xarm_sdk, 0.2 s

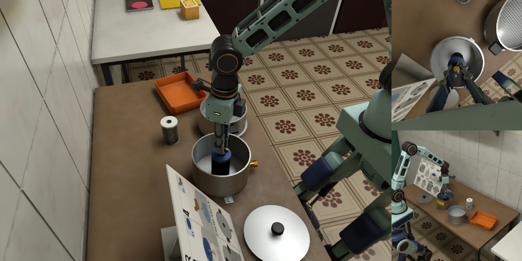R 482 -103 142, 1 0 -100, -65 -76 0, 16. Camera 701 436 761, -19 -69 -70, -96 29 -3
arm.set_servo_cartesian([482.4, -102.6, 141.7, -179.8, -0.5, -40.2])
arm.set_gripper_position(99)

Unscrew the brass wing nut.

arm.set_servo_cartesian([481.6, -101.9, 141.6, -180.2, -0.3, -11.1])
arm.set_gripper_position(54)
